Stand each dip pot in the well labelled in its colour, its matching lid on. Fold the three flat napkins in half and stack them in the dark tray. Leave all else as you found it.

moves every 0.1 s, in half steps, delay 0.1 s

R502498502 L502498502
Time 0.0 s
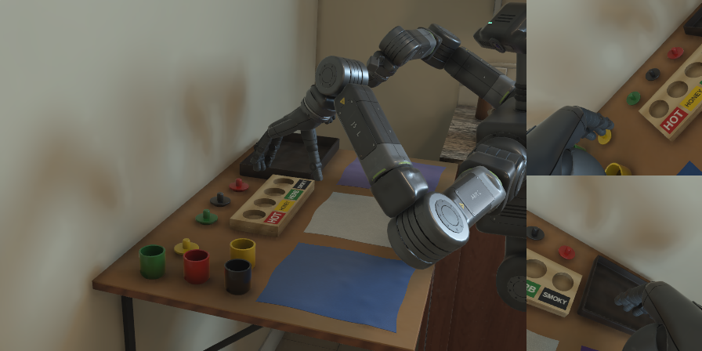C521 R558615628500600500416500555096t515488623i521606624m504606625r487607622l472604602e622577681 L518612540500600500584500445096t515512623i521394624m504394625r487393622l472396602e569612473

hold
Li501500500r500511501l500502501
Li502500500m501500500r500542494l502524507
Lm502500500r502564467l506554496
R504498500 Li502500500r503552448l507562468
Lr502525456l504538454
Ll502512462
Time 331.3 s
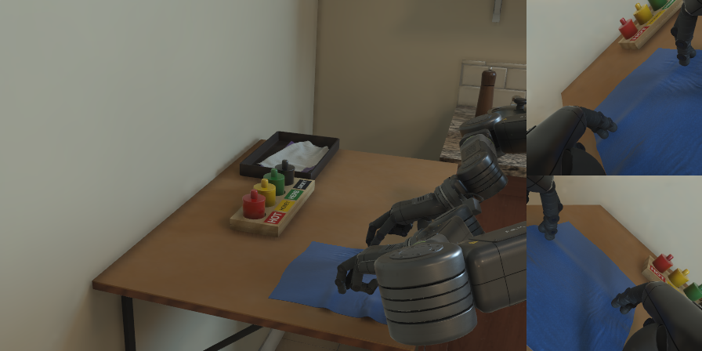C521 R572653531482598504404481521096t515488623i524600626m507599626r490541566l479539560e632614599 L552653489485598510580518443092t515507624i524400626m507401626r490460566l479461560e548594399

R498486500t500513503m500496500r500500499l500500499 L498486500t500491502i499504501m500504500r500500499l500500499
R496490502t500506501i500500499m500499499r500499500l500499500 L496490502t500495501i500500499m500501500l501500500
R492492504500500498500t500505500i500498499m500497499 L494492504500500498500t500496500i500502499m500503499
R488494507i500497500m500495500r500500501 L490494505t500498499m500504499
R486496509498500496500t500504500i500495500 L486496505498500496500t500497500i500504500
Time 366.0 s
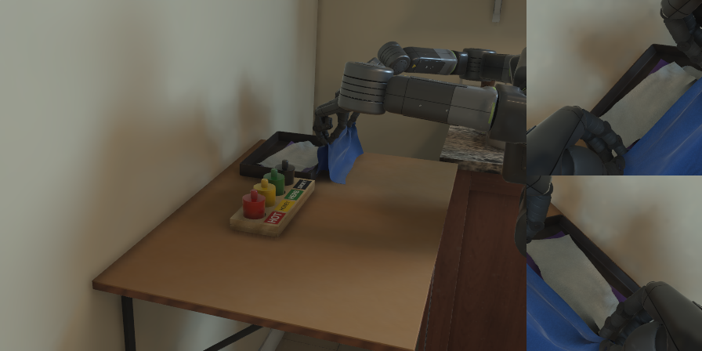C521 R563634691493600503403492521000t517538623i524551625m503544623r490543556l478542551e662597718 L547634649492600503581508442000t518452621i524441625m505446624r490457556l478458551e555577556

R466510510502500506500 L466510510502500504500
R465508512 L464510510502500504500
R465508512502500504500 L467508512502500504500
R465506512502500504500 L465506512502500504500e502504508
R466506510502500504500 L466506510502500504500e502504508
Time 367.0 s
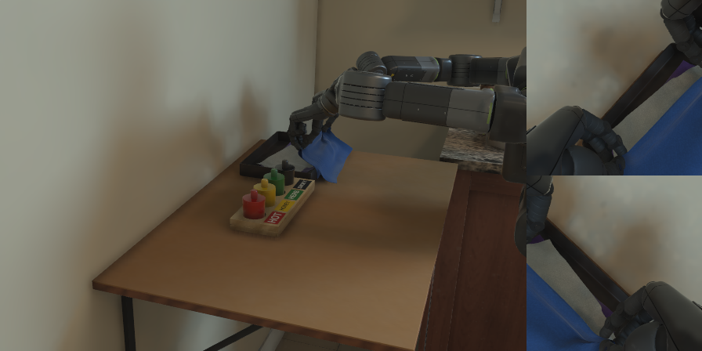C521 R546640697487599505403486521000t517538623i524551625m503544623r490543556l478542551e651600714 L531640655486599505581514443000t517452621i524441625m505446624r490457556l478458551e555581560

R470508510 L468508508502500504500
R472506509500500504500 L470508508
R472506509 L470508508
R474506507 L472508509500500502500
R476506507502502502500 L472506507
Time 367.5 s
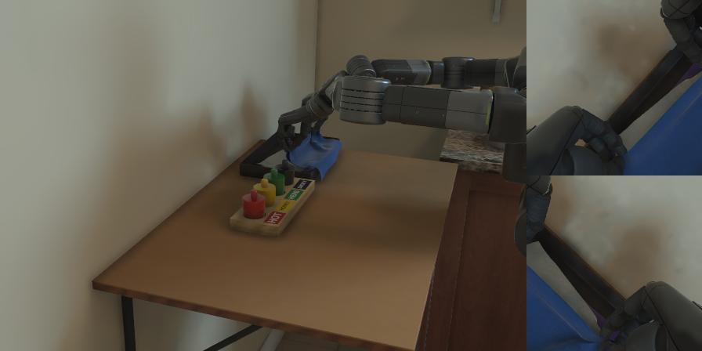C521 R539642700484599505404483521000t517538623i524551625m503544623r490543556l478542551e646602712 L523642658485599506580516443000t517452621i524441625m505446624r490457556l478458551e556584563

R476506507 L474508507502500502500
R478506507502500502500 L474508507502500502500
R478506505 L474508507
R478504505502500502500 L474506507
R480504505 L476508505502500502500
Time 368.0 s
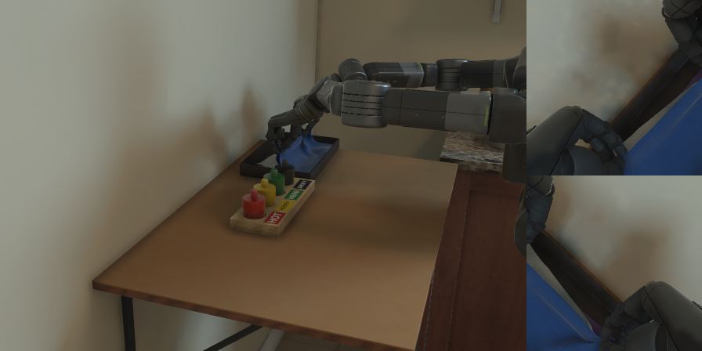C521 R533644702483598506404482521000t517538623i524551625m503544623r490543556l478542551e642603709 L517644660483598506580517443000t517452621i524441625m505446624r490457556l478458551e557587566

R484504505500500502500 L480508505e507502514
R488504503500500502500 L484504503e505502516
L490498503500500502500
R498498498
hold
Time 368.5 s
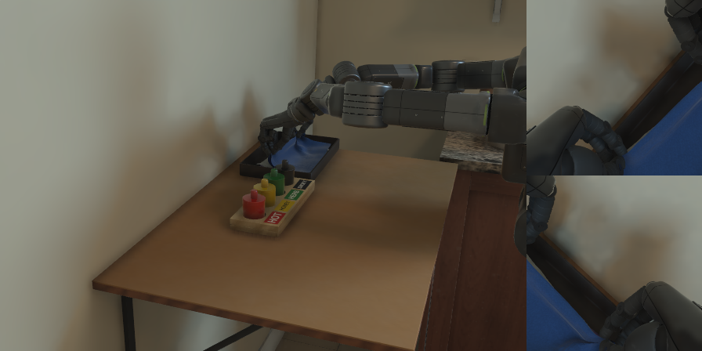C521 R530646704482598506404481521000t517538623i524551625m503544623r490543556l478542551e640603708 L512646662483598507580518443000t517452621i524441625m505446624r490457556l478458551e558588568

hold
L502498496
hold
L502498496
R500498496 L502498494
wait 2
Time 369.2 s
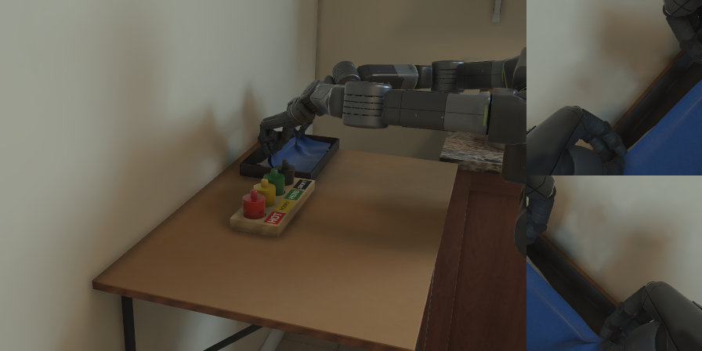C521 R530645703482598507404481521000t517538623i524551625m503544623r490543556l478542551e640603708 L512646662482598507580518443000t517452621i524441625m505446624r490457556l478458551e558588568

hold
R498500498502500502500 L496500498500500502500
R496504500502500506500 L490504501502500504500
R492508500502500506500 L486508503502500506500
R492508502502500506500 L484508503502500508500
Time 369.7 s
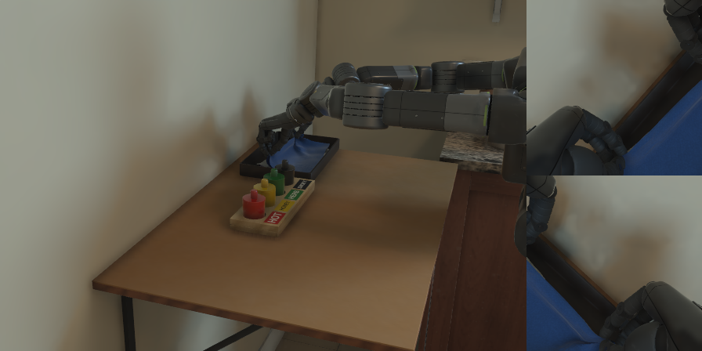C521 R529647704480598507405479521000t517538623i524551625m503544623r490543556l478542551e640604708 L511647662480598507579520443000t518452621i524441625m505446624r490457556l478458551e558589568

R490506503502500506500 L486506503502500508500
R492506500502500508500 L486506503504500506500
R492506500502500508500 L486504503504500506500
R492506500502500506500 L486504501502500506500
R492508502502500506500 L488504503502500506500
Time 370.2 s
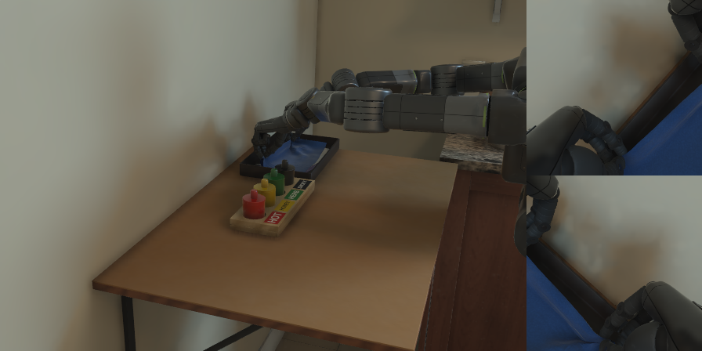C521 R526649704475596509406474520000t517538623i524551625m503544623r490543556l478542551e639606707 L507649664475596509578526443000t518453621i524441625m505446624r490457556l478458551e559591570

R492506502502500506500 L490506503502500506500
R494508502502500506500 L490506503502500506500
R494506500 L492504500502500506500
R496504498502500502500 L494502498
hold
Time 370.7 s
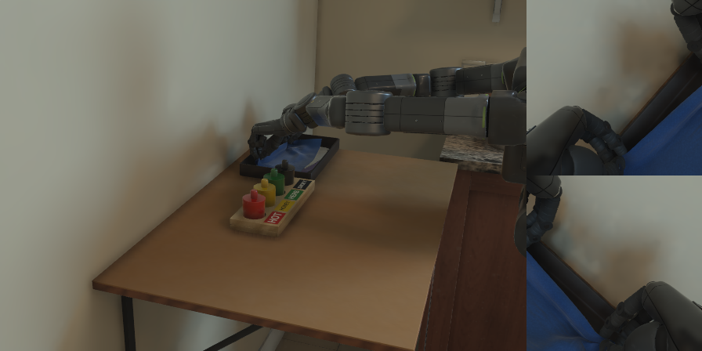C521 R524651705471595510407470520000t517538623i524551625m503544623r490543556l478542551e639608706 L504651665471595511577530443000t518453621i524441625m505446624r490457556l478458551e560593571

hold
R502498498
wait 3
R500490498502500502500 L500488498
R496480500502500504500 L498480498500500502500
R494470500 L498470498502500504500
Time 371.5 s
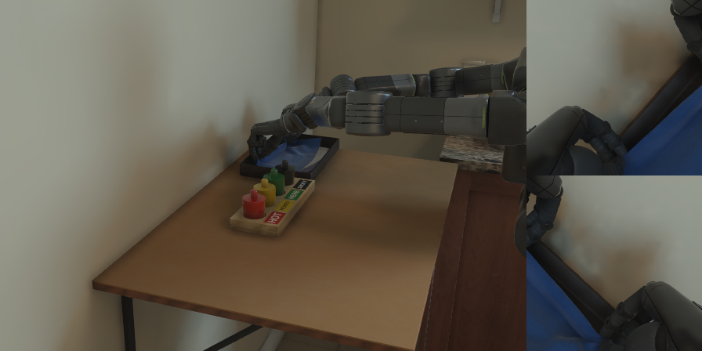C521 R523650706470595511407469520000t517538623i524551625m503544623r490543556l478542551e639608706 L504649665471595511577530444000t518453621i524441625m505446624r490457556l478458551e560592571

R492466500502500504500 L498468496502500506500
R492462500502500506500 L498462498502500506500
R490458503502500506500 L498460498502500506500e498478500
R490456503502500506500 L498458500502500506500
R490456503502500506500 L496458498502500506500
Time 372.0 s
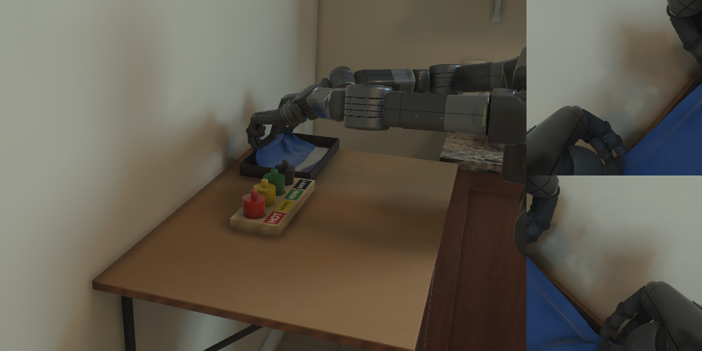C521 R521641707467593512408465519000t517538623i524551625m503544623r490543556l478542551e638605706 L503641665466593512575535444000t518453621i524441625m505446624r490457556l478458551e559588570

R492456500502500508500 L496456498502500506500
R492452500502500508500 L496454498504500508500
R492452500504500508500 L496452498504500508500
R492450500504500508500 L496450498504500508500
R490448501504500508500 L496450498502500508500e500474500
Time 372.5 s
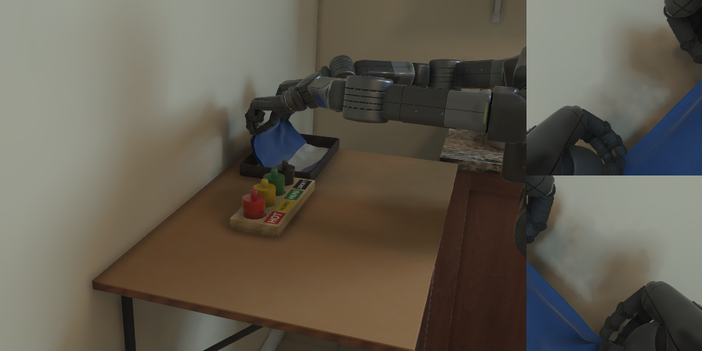C521 R518631708461591515411459518000t517538623i524551625m503544623r490543556l478542551e637602707 L501631666461591515573540445000t518453621i524441625m505446624r490457556l478458551e559584569

R490448503502500508500 L496450500502500508500
R492452500502500508500 L496450500502500508500
R492452500502500508500 L496454500502500508500
R494458500502500508500 L496458498502500508500
R494464500502500506500 L498464498502500506500
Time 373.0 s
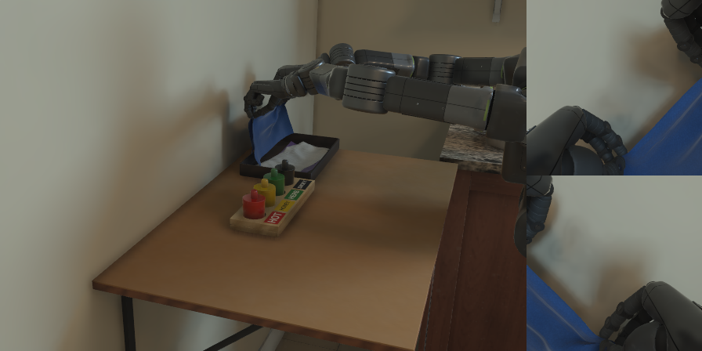C521 R516620708455588516414453517000t517538623i524551625m503544623r490543556l478542551e636598707 L500620666455588516570546446000t517453621i524442625m505446624r490457556l478458551e559579568

R496472500502500504500 L498472498502500504500t500489495
R498478498502500504500 L500478498502500504500
R500486498 L500486496
hold
hold
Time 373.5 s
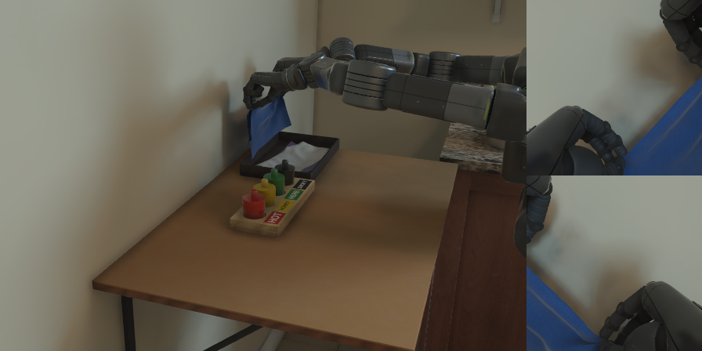C521 R515616709453587517415450517000t517538623i524551625m503544623r490543556l478542551e636597707 L499616667453587517569548446000t518453621i524442625m505446624r490457556l478458551e558577568

hold
hold
hold
hold
hold
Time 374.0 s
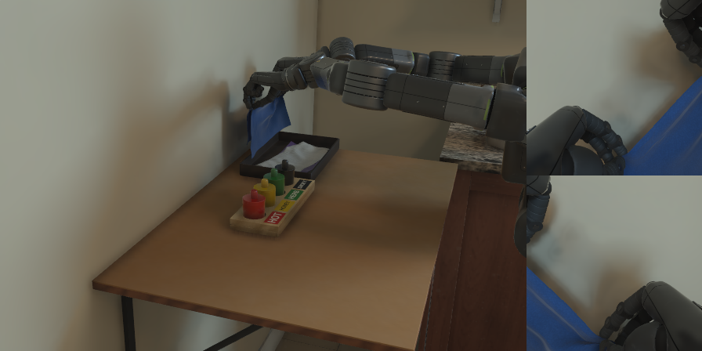C521 R515616709453587517415450517000t517538623i524551625m503544623r490543556l478542551e636597707 L499616667453587517569548446000t518453621i524442625m505446624r490457556l478458551e558577568

hold
hold
hold
hold
hold
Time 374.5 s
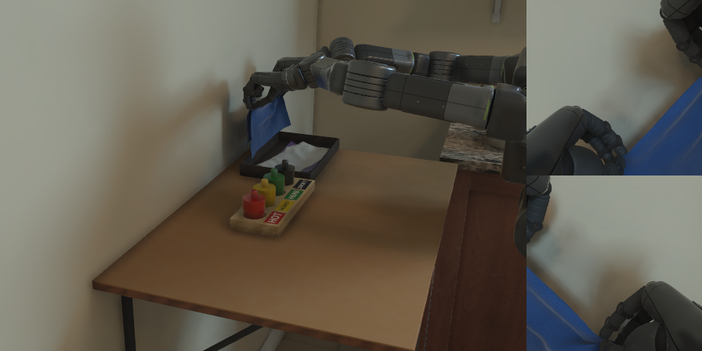C521 R515616709453587517415451517000t517538623i524551625m503544623r490543556l478542551e636597707 L499616667453587517569548446000t518453621i524442625m505446624r490457556l478458551e558577568

hold
R500504498 L502502498
R498512500 L502504500
R498522500502500502500 L502508500502500502500
R496524502 L502510502
R498526502502500504500 L502512502502500504500
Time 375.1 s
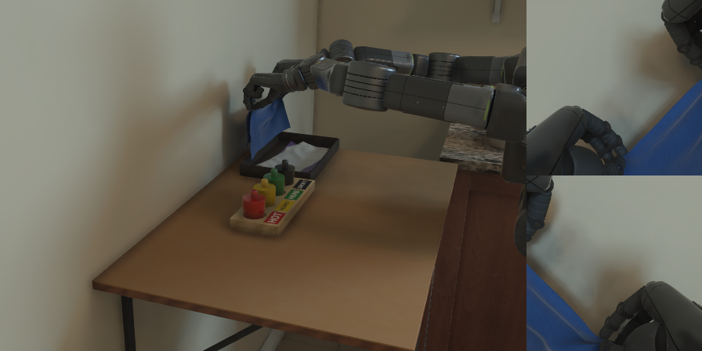C521 R514619709453586518415450517000t517538623i524551625m503544623r490543556l478542551e636599707 L499617667453586518569549447000t518453621i524442625m505446624r490457556l478458551e559579568

R498526502 L502512502
R500526500 L504512500
R500524500500500502500 L506512498500500502500
R502524498 L508512496e500506504
R506524498502500502500 L510512495e500504504
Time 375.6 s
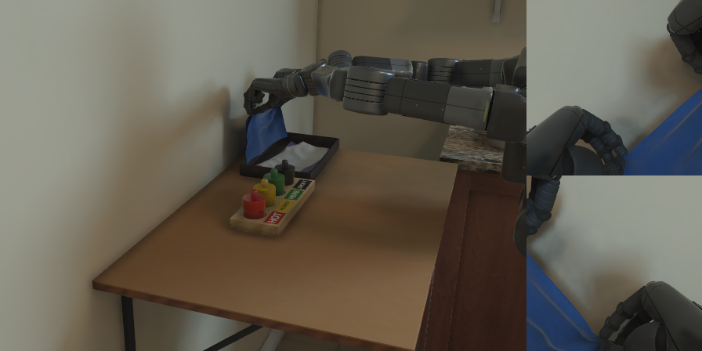C521 R514625710451585518416448516000t517538623i524551625m503544623r490543556l478542551e636603706 L500621668451585518568550447000t518453621i524442625m505446624r490457556l478458551e559581569

R512518495 L512512493e500500500
R518516493 L516510493e498506498
R522510491500500500500 L517510489e497502490
R523508489 L519510489e496508494
R525504489500500498500 L521506489500500498500e497500490
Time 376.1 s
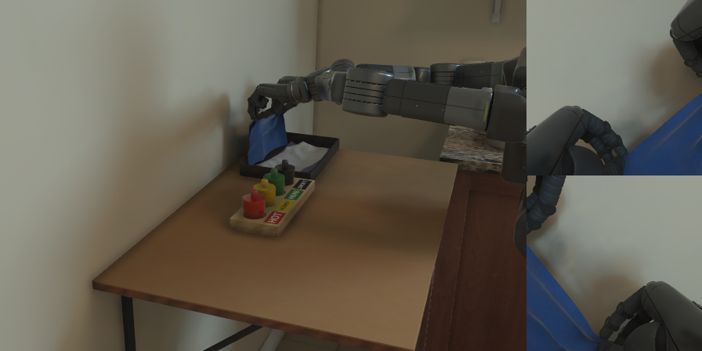C521 R517630709451585518416448516000t517538623i524551625m503544623r490543556l478542551e640606707 L503624667451585518568551447000t518453621i524441625m505446624r490457556l478458551e558581567

R527506489500500496500 L521508487
R527502487498500496500 L521504487500500498500
R527504487498500496500 L523510487498500496500
R527502487498500496500 L523508489498500496500
R527502487498500496500 L523508489498500494500
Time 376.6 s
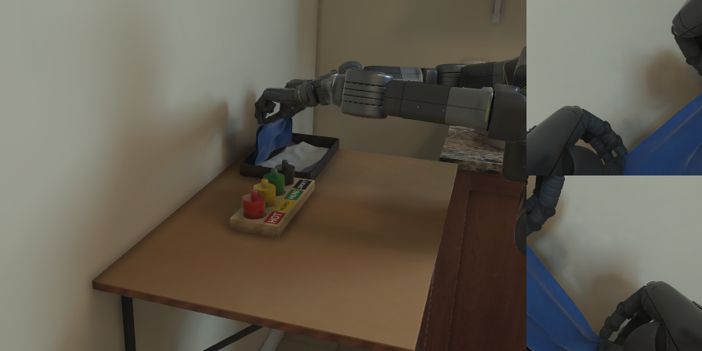C521 R523632707453586518415450517000t517538623i524551625m503544623r490543556l478542551e645606709 L508626665453586518569549447000t518453621i524442625m505446624r490457556l478458551e557581565

R527504487498500494500 L521510487498500494500
R525506487498500492500 L521512487498500492500
R523506487497500490500 L523512487498500492500
R523508487497500490500 L523512489497500490500
R523508487497500490500 L521514489495500490500
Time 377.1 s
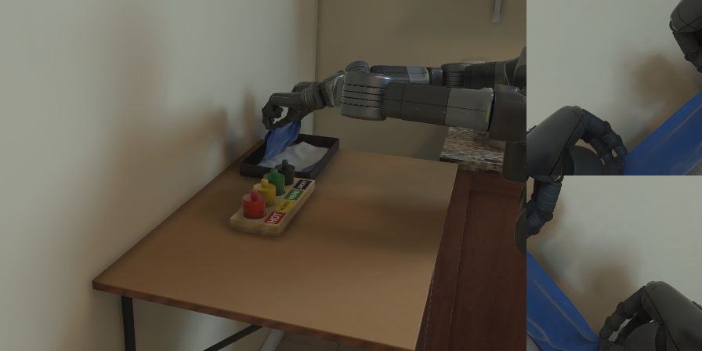C521 R529633704458589516412455518000t517538623i524551625m503544623r490543556l478542551e648605711 L513630663457589516572544446000t517453621i524442625m505446624r490457556l478458551e556582563

R521506489498500492500 L519512489495500490500
R519504489498500492500 L517510489498500492500e498498498
R516502491498500494500 L514508491500500494500e500494498
Le500498500
hold
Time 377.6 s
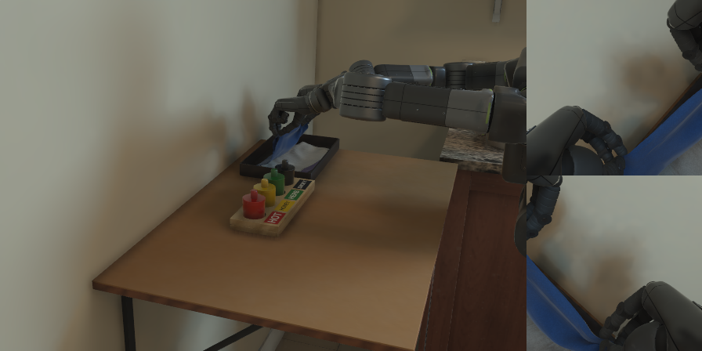C521 R534636702463592514410461519000t517538623i524551625m503544623r490543556l478542551e650605712 L517633661463592514574538445000t517453621i524442625m505446624r490457556l478458551e556581562

L502500496
hold
hold
hold
R506502496500500498500 L506502496498500498500
R512506493498500494500 L510508493498500494500
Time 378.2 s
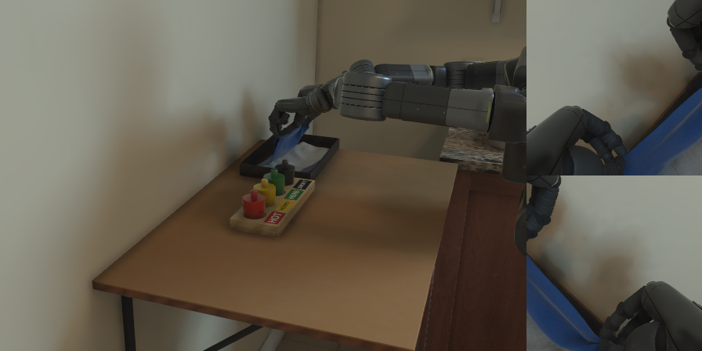C521 R534636702464592514410462519000t517538623i524551625m503544623r490543556l478542551e650605712 L518633661464592514575537445000t517453621i524442625m505446624r490457556l478458551e556582562

R516510491498500492500 L516512491496500492500
R517508489495500490500 L517514489497500490500
R519510489495498488500 L517516489495500490500
R519510489495500488500 L517516489495500488500
R519512489497500488500 L517516489495500488500
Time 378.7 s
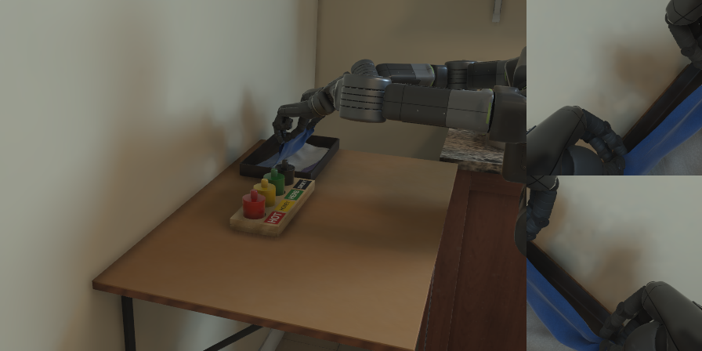C521 R538639700471595510407470520000t517538623i524551625m503544623r490543556l478542551e651604713 L522637659471595510577530444000t517453621i524442625m505446624r490457556l478458551e556583561

R520512491497500488500 L517516489497500488500
R520512491495500488500 L517516489497500488500
R518512491495500488500 L516514491495500488500
R518512491495500488500 L516514491495500488500
R516510491495500488500 L514516491495500490500
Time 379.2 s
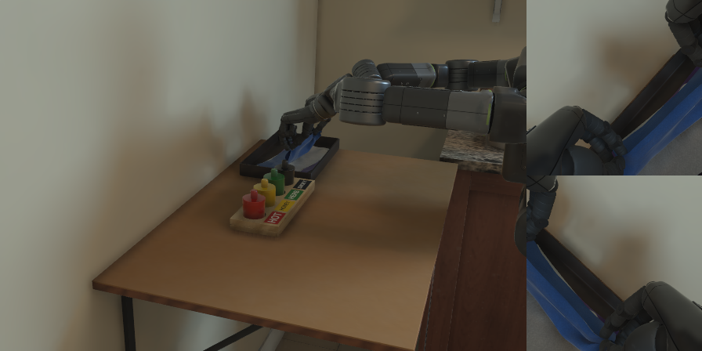C521 R543643699481598507404480521000t517538623i524551625m503544623r490543556l478542551e651603713 L526642657481598507580520443000t517452621i524441625m505446624r490457556l478458551e556584561

R516512491495500488500 L514516491495500490500
R516512491495500488500 L514516491495500488500
R516512491497500488500 L514514491495500488500e500502502
R516510491497500490500 L514514491495500488500e500500502
R514510491497500490500 L512510491497500490500e500500502
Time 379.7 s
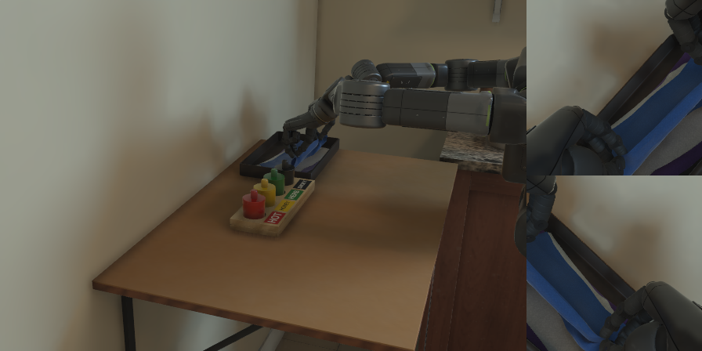C521 R546646697490599504403489521000t517538623i524551625m503544623r490543556l478542551e651603713 L529646655490599504581510442000t517452621i524441625m505446624r490457556l478458551e555585561

R512506495498500492500 L510508493498500492500
R506502496
hold
hold
hold
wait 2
